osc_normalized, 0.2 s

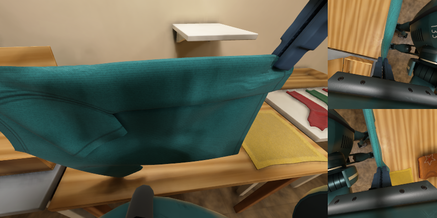R 264 -197 1130, 8 21 -97, 100 -2 8, 3. L 269 181 1127, 7 -20 -98, -100 1 -7, 4. Base. Head -8 40. Camera 113 -12 1186, 76 -11 -64, -14 -99 0

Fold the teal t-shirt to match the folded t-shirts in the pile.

[-0.033, -0.008, 0.043, 0.012, -0.014, 0.001, 1.00, -0.032, 0.005, 0.044, -0.015, -0.015, -0.001, 1.00, 0.000, 0.000, 0.000, 0.000, 0.000]
